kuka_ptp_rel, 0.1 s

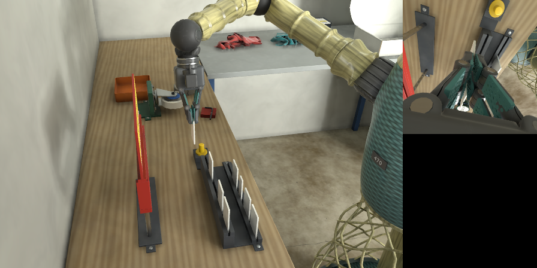R joints 128 58 63 111 -60 -77 -40, 668 -248 211, 1 26 -97, -100 5 1, 3. Torso joints 574. Camera 852 671 762, -19 -82 -55, -97 23 -1

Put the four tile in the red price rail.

PTP_REL {A1 0.07, A2 -0.32, A3 -0.13, A4 -3.14, A5 0.61, A6 -1.38, A7 -2.57}
GRIP(0.0)
